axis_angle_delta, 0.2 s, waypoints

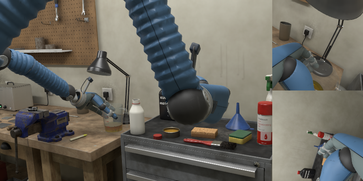R 633 -517 319, 62 78 5, 74 -56 -38, 154, tips 26 -17 196, 37 167 199, 7 168 200, -22 168 194. L 1087 153 54, 54 -53 -65, -70 -71 0, 109, tips 27 -7 198, 37 -142 199, 7 -142 200, -22 -141 194. Camera -217 -908 490, 81 55 -19, 55 -83 -6

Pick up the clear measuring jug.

right position: 0.0 0.0 0.0; rotation: -0.69 -0.70 0.17 0.1; thumb: 0.0 0.0 0.0
left position: 0.0 0.0 0.0; gripper: 9.1; thumb: 0.0 -2.4 0.0; index: 0.0 1.7 0.0; middle: 0.0 0.7 -0.1; ring: 0.0 0.5 0.0
